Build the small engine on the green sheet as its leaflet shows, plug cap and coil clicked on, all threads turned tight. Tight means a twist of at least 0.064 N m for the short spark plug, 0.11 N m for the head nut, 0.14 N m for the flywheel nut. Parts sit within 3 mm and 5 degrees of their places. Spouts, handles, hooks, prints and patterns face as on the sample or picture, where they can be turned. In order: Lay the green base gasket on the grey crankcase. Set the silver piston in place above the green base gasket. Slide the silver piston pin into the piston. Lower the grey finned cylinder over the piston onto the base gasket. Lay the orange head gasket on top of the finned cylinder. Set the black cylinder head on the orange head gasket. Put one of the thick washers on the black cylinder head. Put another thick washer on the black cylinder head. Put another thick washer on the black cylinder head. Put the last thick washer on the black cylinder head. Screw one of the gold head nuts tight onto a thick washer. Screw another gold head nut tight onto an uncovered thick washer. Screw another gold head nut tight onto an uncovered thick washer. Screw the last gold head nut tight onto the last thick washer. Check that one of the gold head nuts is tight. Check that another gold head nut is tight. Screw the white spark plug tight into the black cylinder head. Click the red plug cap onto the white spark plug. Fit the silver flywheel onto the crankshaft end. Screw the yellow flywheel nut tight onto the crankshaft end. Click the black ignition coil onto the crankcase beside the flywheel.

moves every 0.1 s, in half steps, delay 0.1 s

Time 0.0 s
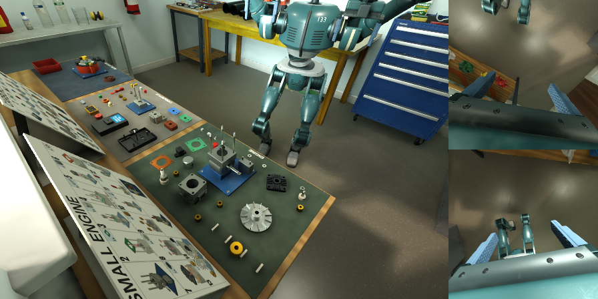C541 R537556523501600501409500541110e507515590 L617562471500600500591500459110e684520502

hold
B502501499
B507502498
B515504496
B523506493
B531508491
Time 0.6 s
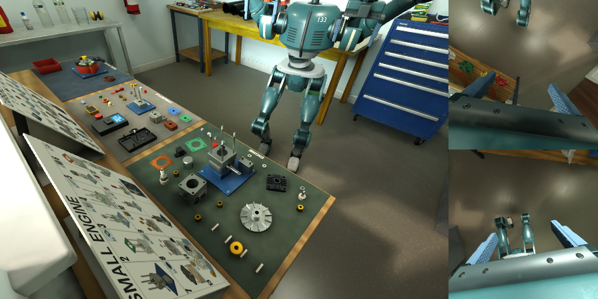C541 R535555520501600500409500542110e506515585 L616562467500600500591500458110e683520495

B538509489
B544511487
B550513484
B555514483
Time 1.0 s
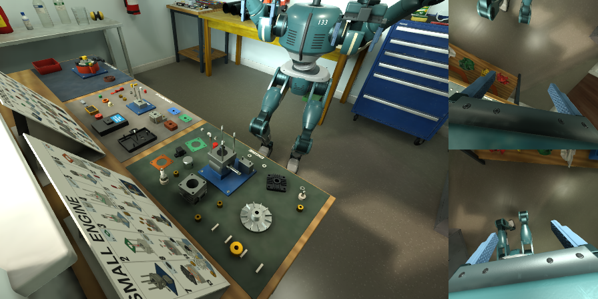C541 R530556506501600500411500545110e502515572 L608562451500600500589500455110e676520475

B559515482
B564516481
B568517479
B570517479
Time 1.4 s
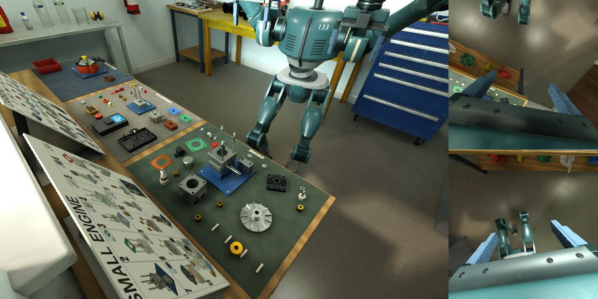C541 R521555485501600500413500550110e496515551 L596562425500600500587500451110e664520445

B572517478
B573518478
B572518478
B571518479
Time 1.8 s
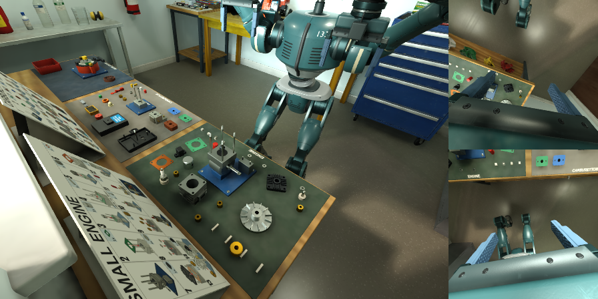C541 R508556461501600501417500555110e488515529 L579562396501600500584500445110e649520412

B570517479
B568516480
B564516480
B560515482
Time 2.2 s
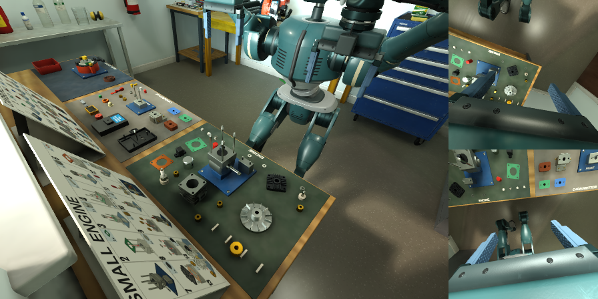C541 R496556441501600501420500560110e481515512 L564562373501600500581500441110e636520389

B556514483
B550513485
B544511486
B537510489
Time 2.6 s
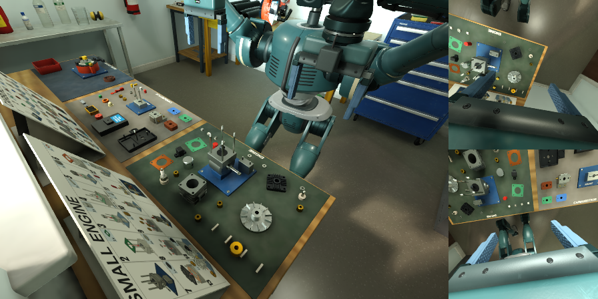C541 R483556421501600501423500564110e471515492 L547562350501600500577500436110e618520360

B531508491
B524506493
B516504495
B508502497
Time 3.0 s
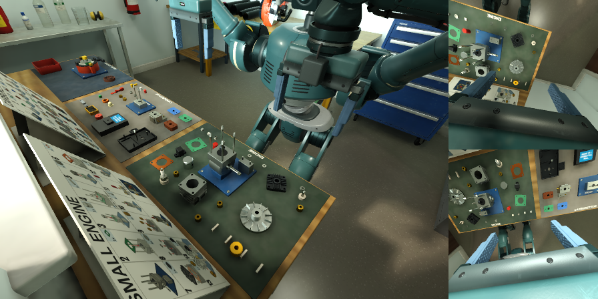C541 R476556412501600501425500566110e467515485 L539562339501600501576500435110e611520349

hold
hold
hold
hold
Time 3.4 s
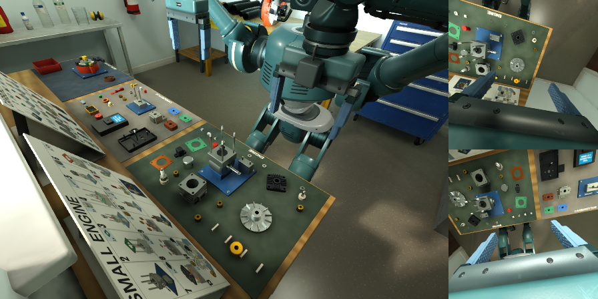C541 R476556412501600500425500566110e467515485 L538562339501600500575500434110e611520348

R500504500500500500467
R499518498
R500538496500502500500
R498572492500506500500
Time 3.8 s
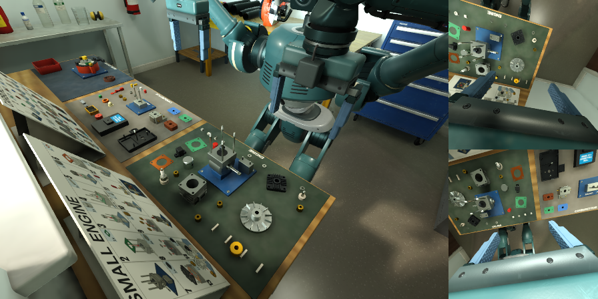C541 R476558412501600500425500566092e466516484 L538562339501600500575500434110e611520348

R497604490500510500500e479522495
R496626488500512500500e478524488
R498632487500514500500e478526482
R499632489500516500500e476530474
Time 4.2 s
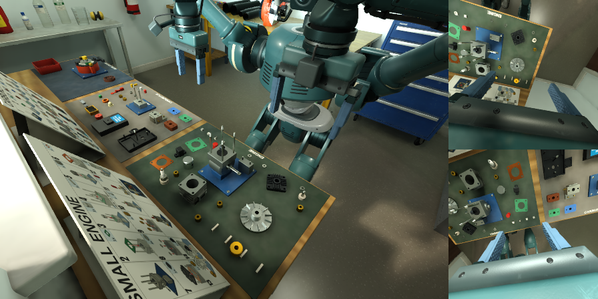C541 R476580410500600501430500571077e461521482 L538562339501600500575500434110e611520348

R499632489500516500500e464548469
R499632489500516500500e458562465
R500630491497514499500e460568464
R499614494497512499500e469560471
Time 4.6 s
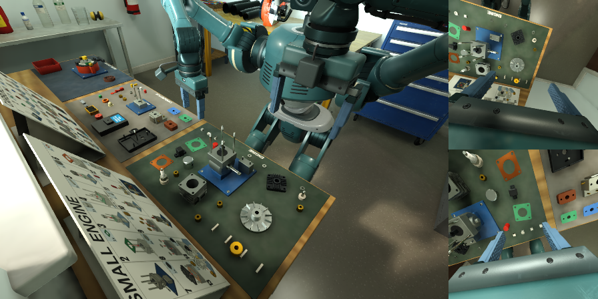C541 R476605408500600502438499578077e455529476 L538562338500600500575500434110e611520348

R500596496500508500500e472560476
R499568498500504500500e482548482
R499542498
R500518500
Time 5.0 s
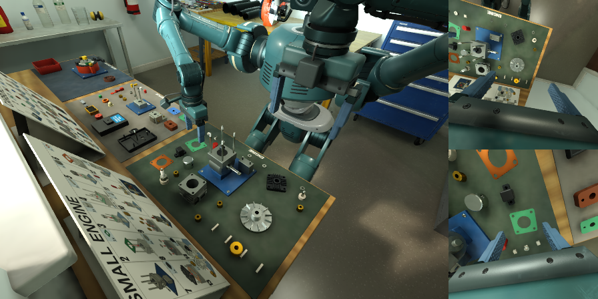C541 R475626407501600501443499582077e449542470 L538562338501600500575500434110e611520348

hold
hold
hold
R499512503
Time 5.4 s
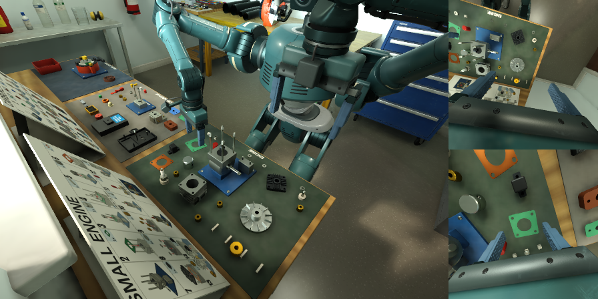C541 R476627407501600501443500582077e449542470 L538562339501600500575500434110e611520348

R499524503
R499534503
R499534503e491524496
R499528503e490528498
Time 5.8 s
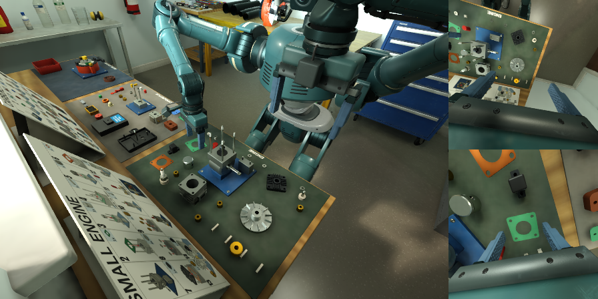C541 R475633408501600501443500582077e449544469 L538562338501600500575500434110e611520348

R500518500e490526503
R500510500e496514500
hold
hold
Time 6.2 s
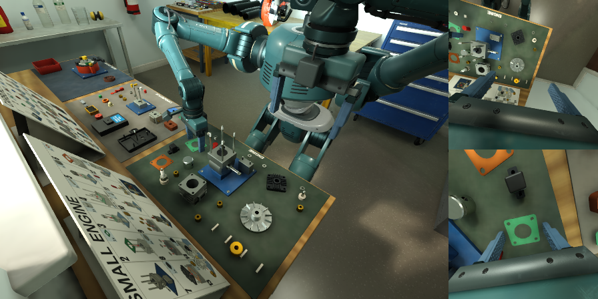C541 R475635408500600501443499582077e447549469 L538562339500600500575500434110e611520348

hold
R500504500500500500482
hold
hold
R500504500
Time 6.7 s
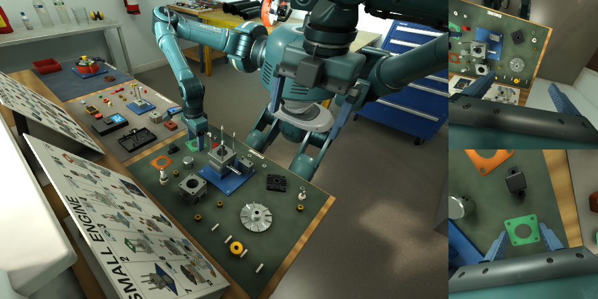C541 R475635408500600501443499582062e447549469 L538562338501600500575500434110e611520348

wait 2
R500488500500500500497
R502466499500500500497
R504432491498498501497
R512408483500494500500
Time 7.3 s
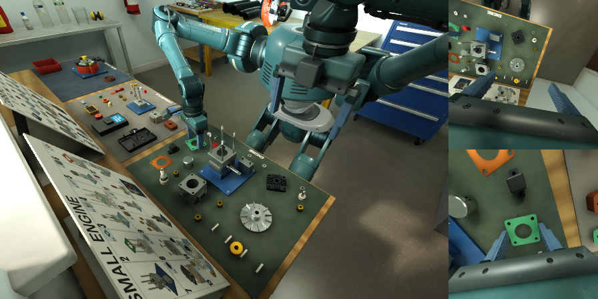C541 R475633408500600501443499582061e447548470 L538562338501600500575500434110e611520348

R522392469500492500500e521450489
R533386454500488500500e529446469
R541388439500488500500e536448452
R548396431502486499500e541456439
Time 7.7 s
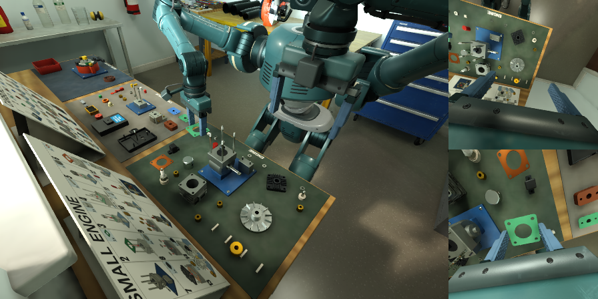C541 R480608400500600500437500578061e453536465 L538562339501600500575500434110e611520348

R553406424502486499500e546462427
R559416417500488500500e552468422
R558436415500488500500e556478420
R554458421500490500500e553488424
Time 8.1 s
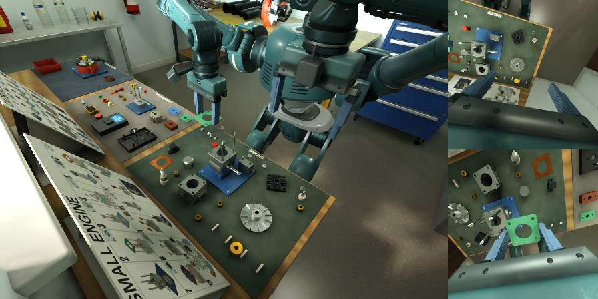C541 R491589383500600501431499572061e464529449 L538562339501600500575500434110e611520348

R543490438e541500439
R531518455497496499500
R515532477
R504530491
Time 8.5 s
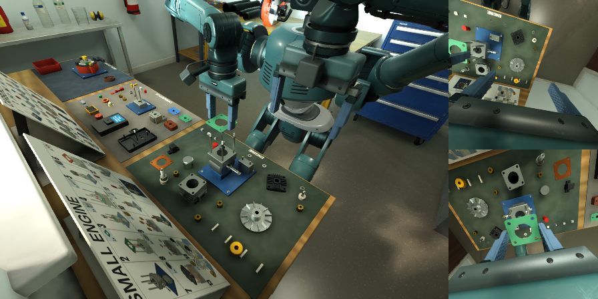C541 R499588372500600501428499569061e470529440 L538562338501600500575500434110e611520348

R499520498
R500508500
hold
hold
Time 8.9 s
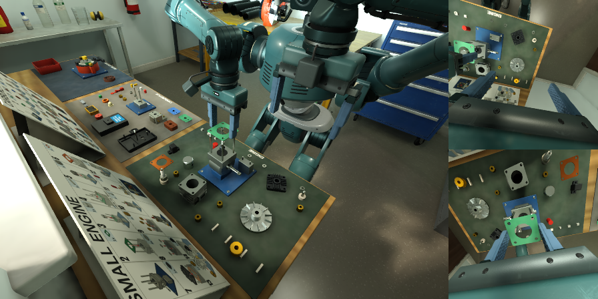C541 R500592371500600500427500569061e469531439 L538562339501600500575500434110e611520348

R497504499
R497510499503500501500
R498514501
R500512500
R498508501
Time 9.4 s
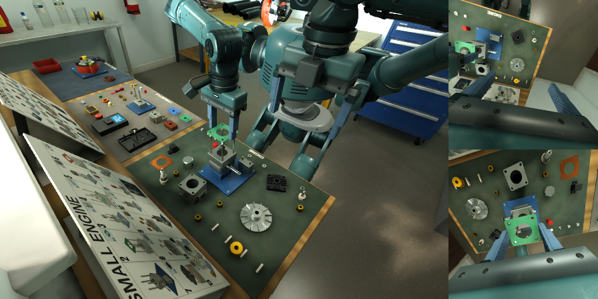C541 R499594371500600501427499568061e469532438 L538562338501600500575500434110e611520348

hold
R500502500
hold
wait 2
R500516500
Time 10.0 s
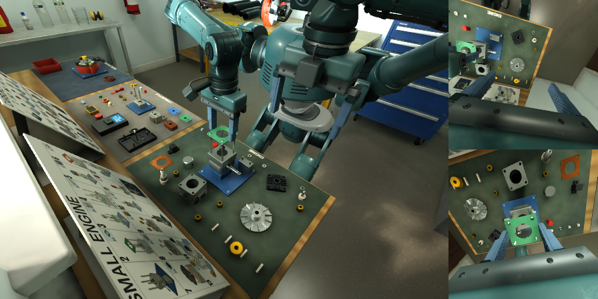C541 R499594371500600501427499569061e469532438 L538562338501600500575500434110e611520348

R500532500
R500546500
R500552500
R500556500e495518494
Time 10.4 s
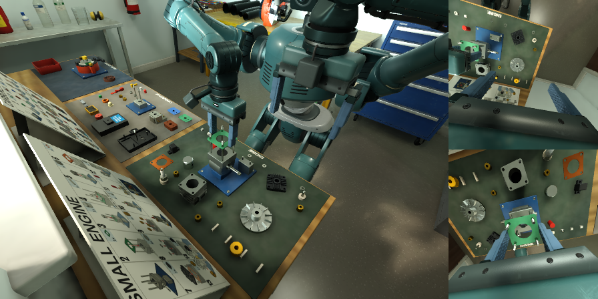C541 R499601371500600501427499569061e468536437 L538562338501600500575500434110e611520348

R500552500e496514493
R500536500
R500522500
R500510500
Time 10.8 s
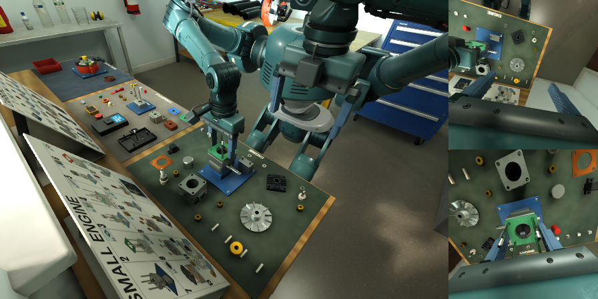C541 R499611371500600502427499568061e467539436 L538562339501600500575500434110e611520348

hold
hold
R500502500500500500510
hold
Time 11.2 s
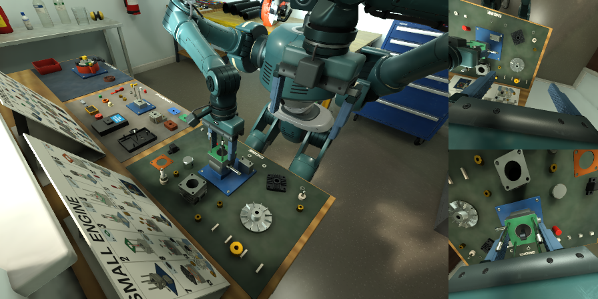C541 R499611371500600501427499568062e467539436 L538562339501600500575500434110e611520348

hold
hold
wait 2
R500484500
R500464500
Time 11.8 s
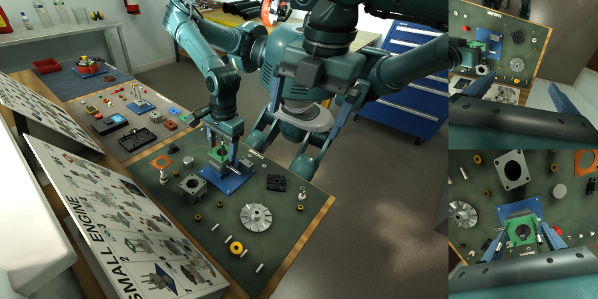C541 R499612371500600501427499568071e467539436 L538562338501600500575500434110e611520348

R500432500
R500410500
R498406501500504500500
R492420502500510500500e513466516
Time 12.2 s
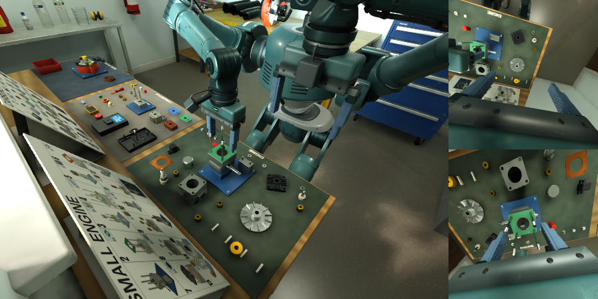C541 R499597371500600501427499569071e469533438 L538562339501600500575500434110e611520348

R480448505500522500500e507474519
R469478509500536500500e497484521
R454512515500556500500e485494523
R446534516500574500500e480500526
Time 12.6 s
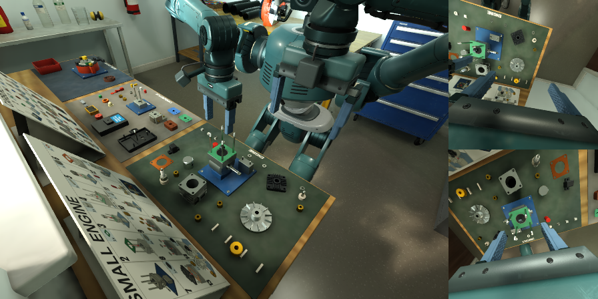C541 R494588372500600501442499582071e468529443 L538562338501600500575500434110e611520348

R444552517500586500500e479504524
R446560516500592500500e481506521
R447564515500592500500e483508515
R451566514500592500500e488510511
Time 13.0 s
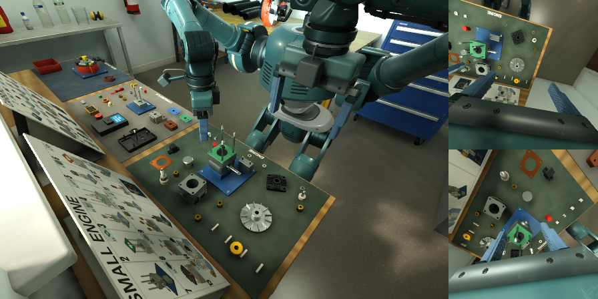C541 R483598376500600501500499600071e464530447 L538562339501600500575500434110e611520348

R455568514500592500500e489510505
R462570513500590500500e489514501
R469568509500574500500e484526499
R477562507500556500500e480534497
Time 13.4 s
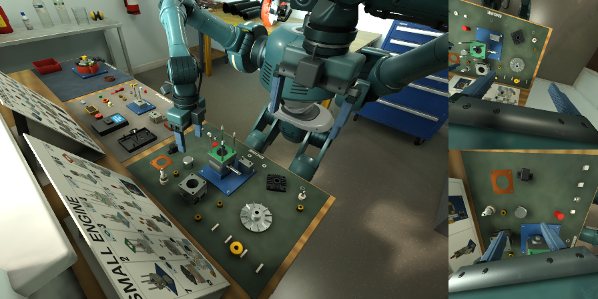C541 R475611379501600501555499584071e463532448 L538562339500600500575500434110e611520348

R487548505501534502500
R496532502
R500516500
R500506500
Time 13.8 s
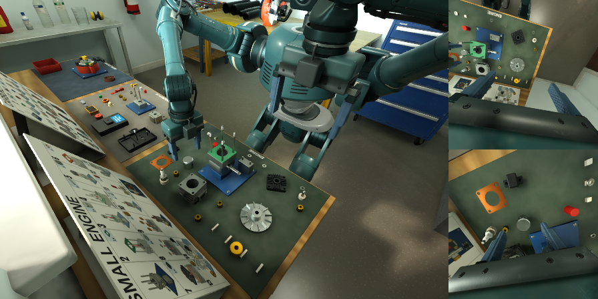C541 R472622380500600501576499566071e460537447 L538562339500600500575500434110e611520348

hold
hold
R500500500500514500481e495508503
R500500500500532500500e491512505
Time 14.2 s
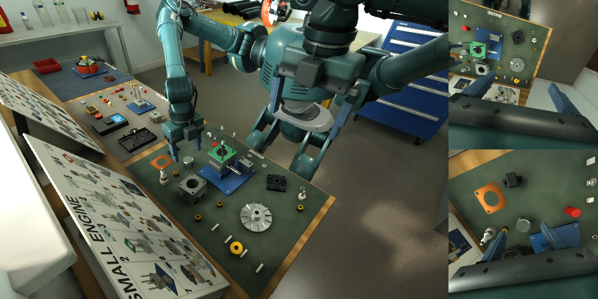C541 R472622380500600501576499565071e460537447 L538562338501600500575500434110e611520348

R500500500500560500500
R500498500500582500500
R500498500500598500500e501498502
R500500500500604500500
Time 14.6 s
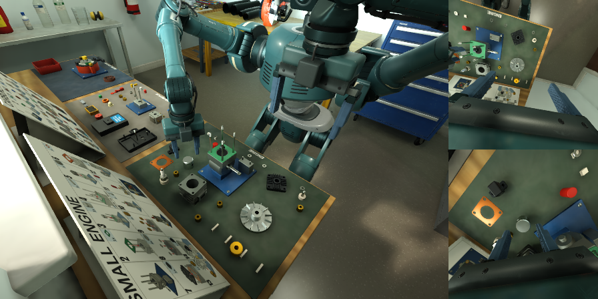C541 R472622380500600501599500515052e460538447 L538562338500600500575500434110e611520348

R500502500500606500500e495508503
R499498498500606500500
R500500500500606500500e496504502
R500500500500608500500
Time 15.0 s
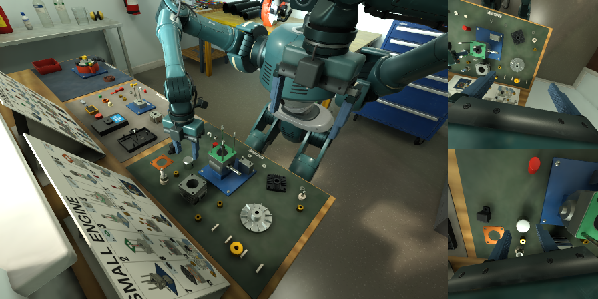C541 R472622380500600501582500442052e459538447 L538562339501600500575500434110e611520348

R501502502500606500500e500500500
R500500500500606500500e499500503
R500500500500608500500
R500498500500606500500e498502501
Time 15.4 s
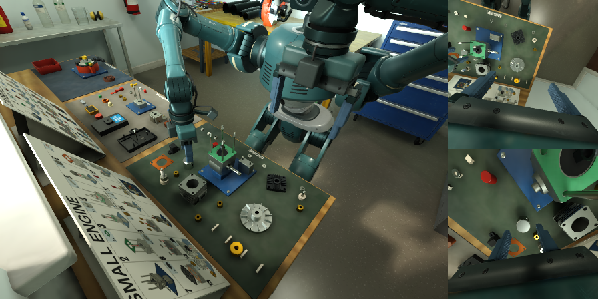C541 R472622380501600500519500402052e460538447 L538562338501600500575500434110e611520348

R500498500500594500500
R498502501502578499500
R499500498500556500500e502498499
R499500498500536500500e493510504
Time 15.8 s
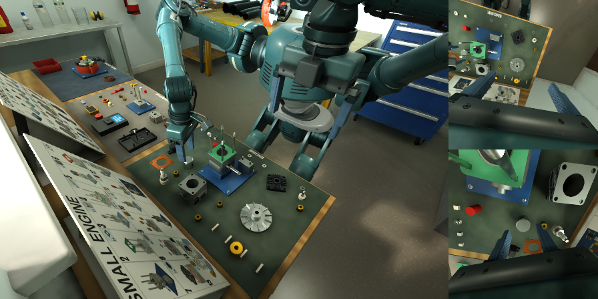C541 R472622380500600500463501407052e460538447 L538562338501600500575500434110e611520348

R500502500500518500500
hold
hold
hold
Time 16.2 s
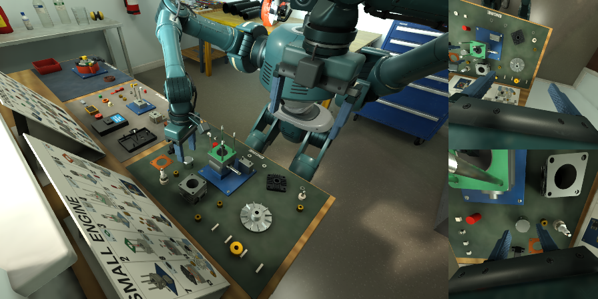C541 R472622380500600500456501410052e459539447 L538562338501600500575500434110e611520348

R499512503
R501524502
R501534502
R500536500
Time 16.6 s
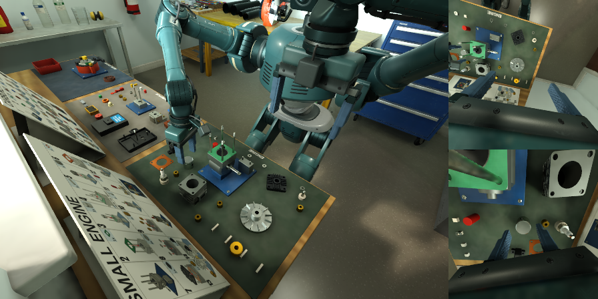C541 R472626380500600500456501410052e458540447 L538562338501600500575500434110e611520348

R501530502
R500520500
hold
hold
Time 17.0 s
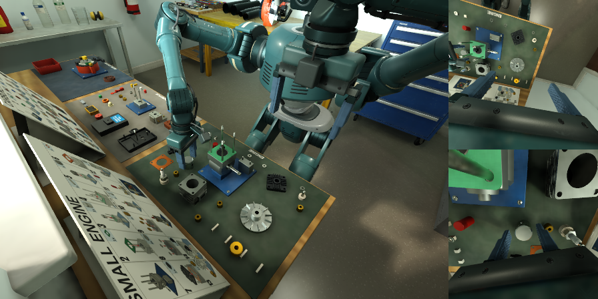C541 R472631380500600501456501410052e458542446 L538562338501600500575500434110e611520348

R500500500
hold
R500500500502500499473
hold
hold
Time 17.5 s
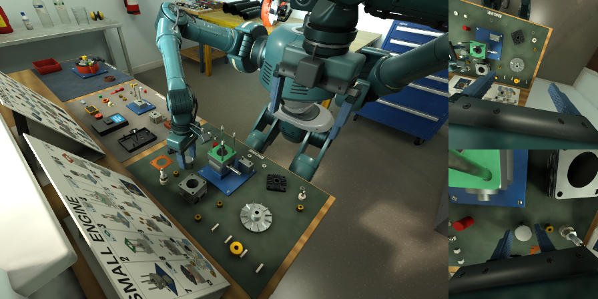C541 R472631380501600501456501410037e458543445 L538562338501600500575500434110e611520348

hold
hold
hold
hold
R500500500500500500490
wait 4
R500484500
R500464500500502500500
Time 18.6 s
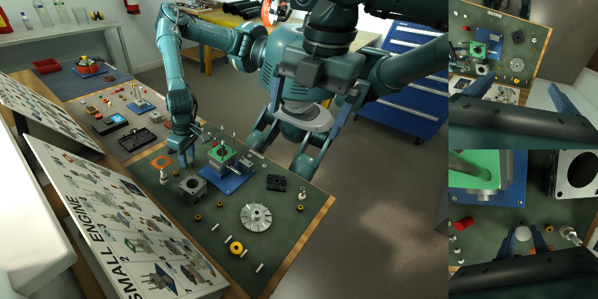C541 R472630380501600501456502410032e458542446 L538562338501600500575500434110e611520348

R504434498498504501500
R508410498500508500500
R515388495500512500500
R523376493502516499500
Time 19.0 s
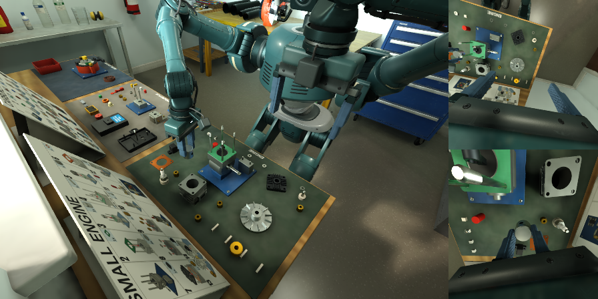C541 R473613380501600501451501413032e460534449 L538562338501600500575500434110e611520348

R538376490502518499500
R549380486500518500500
R564392481500518500500
R573408476500518500500
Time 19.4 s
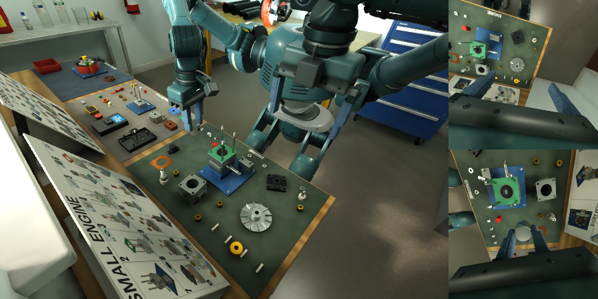C541 R483588377501600501440501420032e468524449 L538562339501600500575500434110e611520348

R573442476502514499500
R568476479500512500500
R553518485500508500500
R538548490500506500500
